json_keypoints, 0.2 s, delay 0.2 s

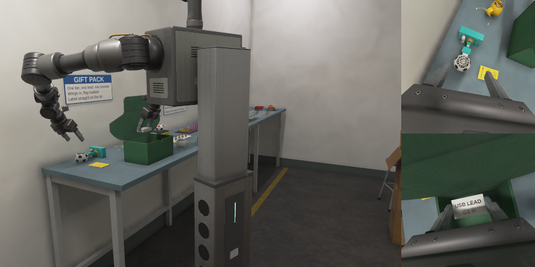R 530 -41 179, 46 18 -87, 36 -93 0, 74. L 654 291 140, 25 -55 -80, -87 -48 6, 80. Base. Camera -870 781 457, 74 -65 -20, -66 -75 0
{"right": {"points": [474.0, -61.8, 283.0, 513.2, 3.0, 178.8, 546.5, -84.5, 179.0]}, "left": {"points": [623.6, 356.2, 235.8, 610.1, 266.4, 142.7, 697.5, 314.7, 137.2]}, "base": [0.0, 0.0, 0.000]}

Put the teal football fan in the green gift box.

{"right": {"points": [473.5, -61.6, 283.3, 513.1, 2.1, 179.1, 545.6, -83.3, 179.3]}, "left": {"points": [668.1, 298.8, 211.5, 642.8, 224.2, 108.0, 736.0, 260.5, 107.5]}, "base": [0.1, 0.0, 0.000]}
